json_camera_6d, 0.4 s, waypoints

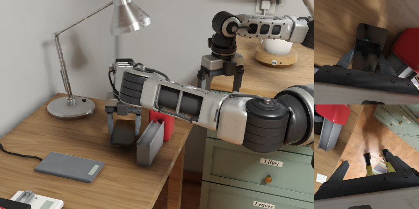R 176 -26 1293, -4 90 44, 88 -18 44, 110. L -104 80 1417, -4 88 47, 100 6 -4, 73. Camera 739, 4 -90 -44
{"right": {"position": [0.176, -0.026, 1.293], "rotation": [-0.471, -0.401, 0.786, 0.881, -0.175, 0.439], "gripper": 0.110}, "left": {"position": [-0.104, 0.080, 1.417], "rotation": [0.062, -0.464, 0.884, 0.997, 0.061, -0.038], "gripper": 0.073}}

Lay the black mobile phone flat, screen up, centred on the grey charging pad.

{"right": {"position": [0.176, -0.026, 1.293], "rotation": [-0.471, -0.401, 0.786, 0.881, -0.176, 0.438], "gripper": 0.110}, "left": {"position": [-0.157, 0.081, 1.355], "rotation": [-0.412, -0.444, 0.796, 0.910, -0.150, 0.387], "gripper": 0.065}}
